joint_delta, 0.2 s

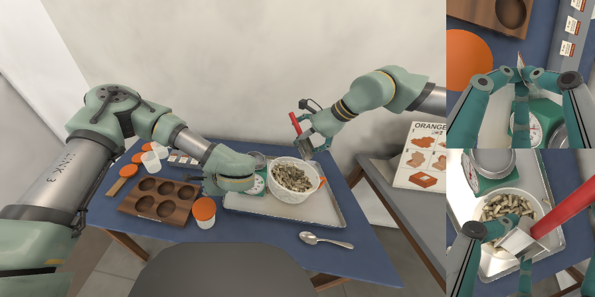R joints 121 59 -111 107 -97 74 -98, 534 -274 1046, 36 30 -89, 55 -83 -6, 88, tips 0 -11 147, 67 41 145, -54 42 145. L joints 103 5 -107 123 -148 125 108, 430 49 934, 46 33 -82, 67 48 57, 0, tips 0 10 145, 4 -1 145, -7 -2 145. Torso joints 324. Base. Head 0 40. Camera 111 -2 1369, 76 0 -65, 0 -100 0

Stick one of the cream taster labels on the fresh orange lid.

R500500500500499500501485t500522486i499490502m505479502 L505455519536566579654501t500489494i484508489m516507490 B500500500 E500500
